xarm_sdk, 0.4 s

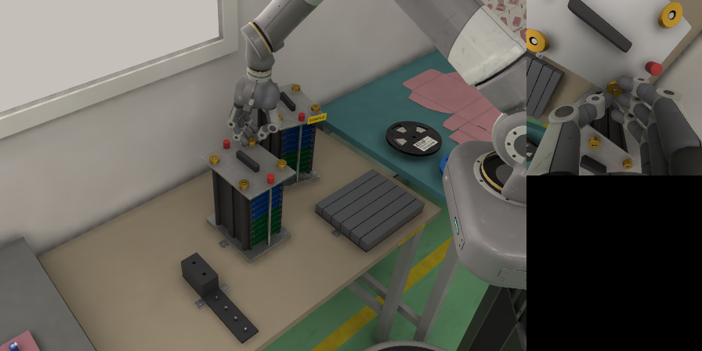R 573 -364 1024, 7 -1 -100, 98 -18 8, 4, tips 0 -14 174, 30 14 177, 0 14 177, -30 6 175. Base. Camera 418 706 1826, 9 -75 -66, -99 -13 1
arm.set_servo_cartesian([573.2, -364.4, 1023.9, 175.7, -0.3, 79.7])
arm.set_gripper_position(22)
arm.move_thumb(0.0, -13.8, 174.0)
arm.move_index(30.3, 13.6, 177.5)
arm.move_middle(0.0, 13.5, 177.2)
arm.move_ring(-30.3, 5.9, 174.6)
base.move(0.0, 0.0, 0.0)

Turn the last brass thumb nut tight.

arm.set_servo_cartesian([572.8, -360.3, 1024.8, 175.7, -0.3, 71.7])
arm.set_gripper_position(44)
arm.move_thumb(0.0, -16.7, 174.0)
arm.move_index(30.3, 15.8, 176.9)
arm.move_middle(0.0, 15.9, 177.1)
arm.move_ring(-30.3, 8.9, 174.6)
base.move(-0.1, 0.0, 0.0)
